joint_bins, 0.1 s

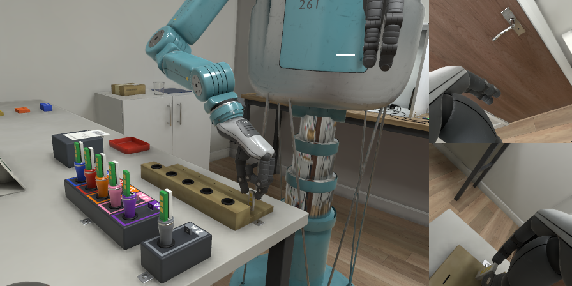R joints 31 33 -60 97 50 -48 -20, 389 -76 56, 0 0 -100, 39 92 0, 7, tips 15 31 125, 15 63 126, 7 43 74. L joints 72 31 -72 121 39 -98 77, 464 92 310, 0 0 -100, -100 0 0, 96, tips 15 12 123, 21 -106 124, 4 -106 125. Torso joints 361. Base. Camera 947 70 313, -89 -36 -28, -39 92 4

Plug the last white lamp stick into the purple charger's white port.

128 128 128 128 128 128 128 4 128 133 128 129 124 128 128 128 128 128 128 128 128 128 128 128 255 128 128 128 128 128 128 128 128 128 128 128 128 128
